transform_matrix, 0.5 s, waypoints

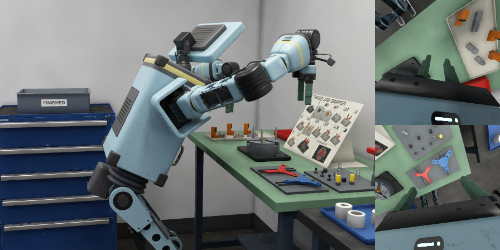R 461 -401 309, 1 0 -100, -27 -96 0, 110. L 430 314 174, 0 0 -100, 69 73 0, 32. Base. Camera -326 -1887 487, 23 96 -17, 97 -24 1
right matrix: 0.964 -0.266 0.007 0.461 -0.266 -0.964 0.002 -0.401 0.006 -0.004 -1.000 0.309; gripper: 0.110
left matrix: -0.727 0.687 -0.002 0.430 0.687 0.727 -0.004 0.314 -0.001 -0.004 -1.000 0.174; gripper: 0.032
base: 0.000 0.000 0.000

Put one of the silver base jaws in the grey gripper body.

right matrix: 0.964 -0.266 0.007 0.462 -0.266 -0.964 0.001 -0.401 0.006 -0.003 -1.000 0.309
left matrix: -0.834 0.552 -0.003 0.439 0.552 0.834 -0.002 0.455 0.002 -0.003 -1.000 0.160
